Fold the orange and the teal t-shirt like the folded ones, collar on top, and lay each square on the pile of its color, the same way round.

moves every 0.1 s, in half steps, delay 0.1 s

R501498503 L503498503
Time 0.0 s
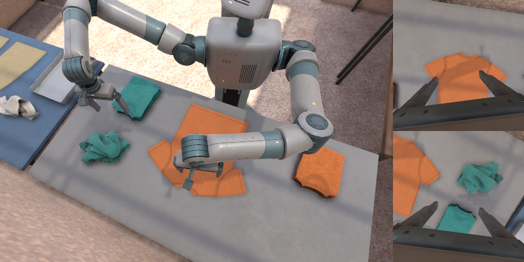C567 R402694359500600500401500514128e392622444 L498697291500600500401500513128e580643309

B496500494
B485501480
B471503463
B459505449
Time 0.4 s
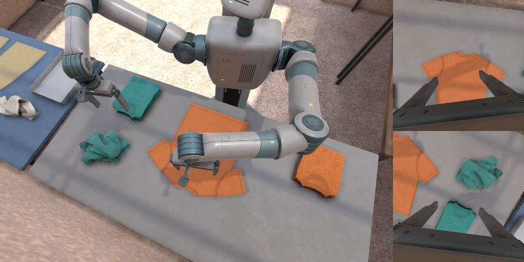C567 R399694372500600501402500519128e395622459 L491698299500600501402500519128e575642313

L503490511 B453506441
B454506440
R504498495 B460506448
B471504462
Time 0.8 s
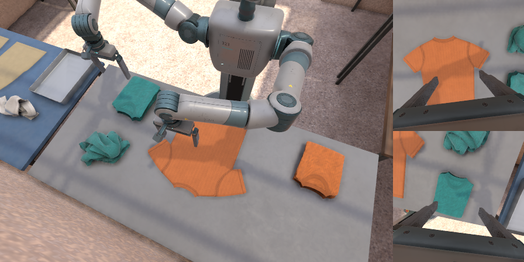C567 R397694419500600500407500536128e407622503 L475696331500600500406500535128e559642328

B486502480
hold
hold
hold
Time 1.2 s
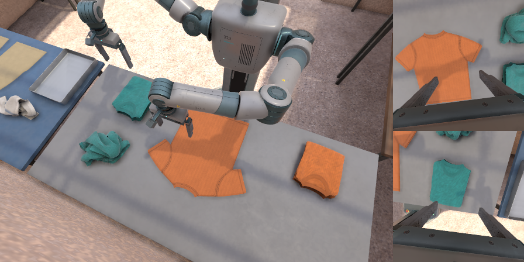C567 R397694426500600500408500539128e410622510 L472697335500600500408500539128e556643331

hold
hold
hold
hold
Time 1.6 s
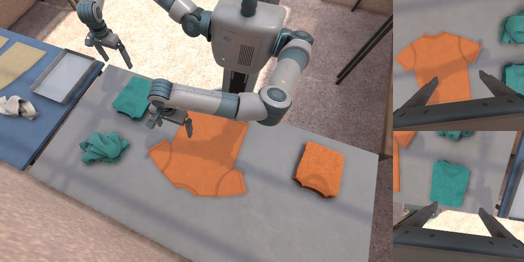C567 R397694427500600500408500539128e410622511 L472696336500600500408500539128e556642331

hold
hold
hold
hold
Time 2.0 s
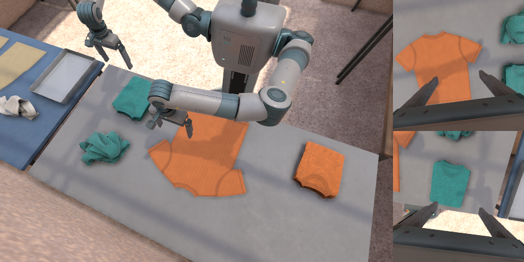C567 R397694426500600500408500539128e410622511 L472697336500600500408500539128e556643331

hold
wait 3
Re495496496 L504500501e496498499
R504500501e491492497 Le497494497
Re489486496 Le497490495
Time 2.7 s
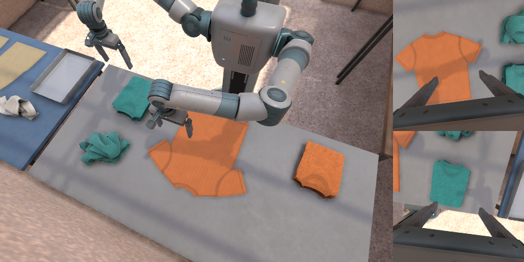C567 R397694426500600500408500539128e410621511 L472697336500600500408500539128e556642331

Re487482496 Le497488495
Re487478496 Le498484493
Re485476495 Le498482493
Re485474495 Le496480492
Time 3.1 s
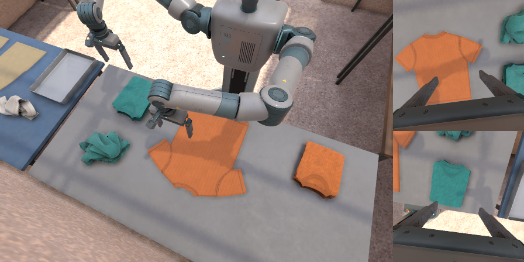C567 R397694426500600500408500539128e408618511 L472697336500600500408500539128e557639330

Re483474494 Le496480492
Re483472494 Le496480492
Re483470494 Le496478492
Re484470492 Le496478494
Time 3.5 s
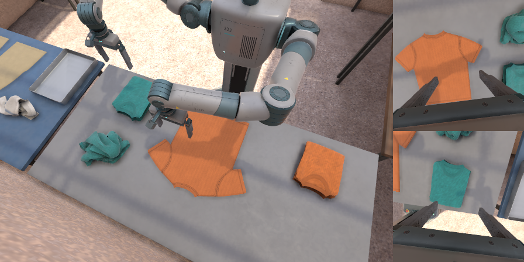C567 R397694426500600500408500539128e406613510 L472697336500600500408500539128e557636329

Re484472492 Le496478494
R501496503e484474492 Le495480496
Re485476493 L502496501e497480497
Re487480494 Le496484499
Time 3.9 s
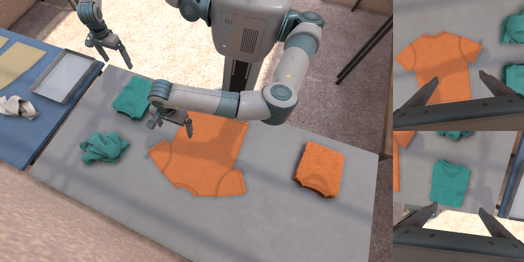C567 R397694426500600500408500539128e404608510 L472697336500600500408500539128e557632327

R504496501
Re494490494 Le496492501
hold
hold
